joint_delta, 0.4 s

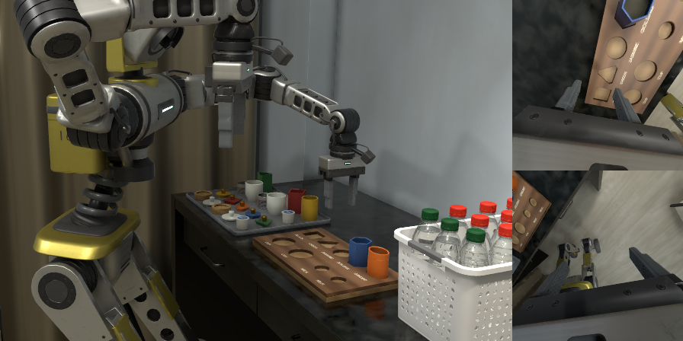R joints -8 125 38 119 -46 93 -135, 304 -265 391, 0 0 -100, 0 -100 0, 110. L joints 97 47 -109 90 -86 75 -15, 489 258 129, 1 0 -100, -83 -56 -1, 59. Torso joints 371. Base. Camera 485 -1259 576, -14 96 -24, 99 14 2

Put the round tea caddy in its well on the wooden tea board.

R500501500500500500500500 L505655495545478509394500 B500500500
